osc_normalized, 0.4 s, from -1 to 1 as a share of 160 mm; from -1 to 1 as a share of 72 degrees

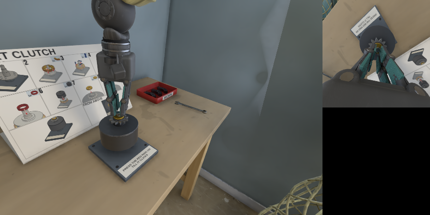R 833 -307 152, 0 -1 -100, 98 -20 0, 12. Camera 804 76 375, -20 -84 -50, -98 18 10

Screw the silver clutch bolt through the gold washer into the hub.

[0.003, -0.002, 0.001, 0.002, -0.001, -0.002, 0.55]
